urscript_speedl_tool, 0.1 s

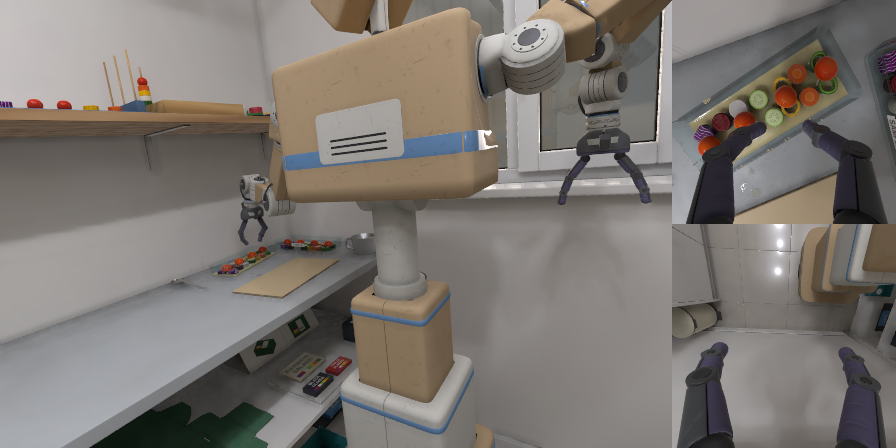R 570 154 780, 0 100 0, -82 0 58, 126, tips 0 -74 146, 0 74 147. L -368 284 1391, -17 96 20, 78 1 63, 41, tips 0 29 146, 0 -28 147. Base. Camera 381, -2 18 98, 99 12 0

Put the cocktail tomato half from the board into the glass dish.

speedl(in_tool([0.000, 0.000, 0.000, 0.00, 0.00, 0.00]), a=5) # right
rq_move(0) # right
set_thumb([0.000, 0.000, 0.000]) # right
set_index([0.000, 0.000, 0.000]) # right
speedl(in_tool([-0.109, -0.014, -0.158, 0.11, 0.28, -0.32]), a=5) # left
rq_move(172) # left
set_thumb([0.000, 0.000, 0.000]) # left
set_index([0.000, 0.000, 0.000]) # left
set_base([0.000, 0.000, 0.00])
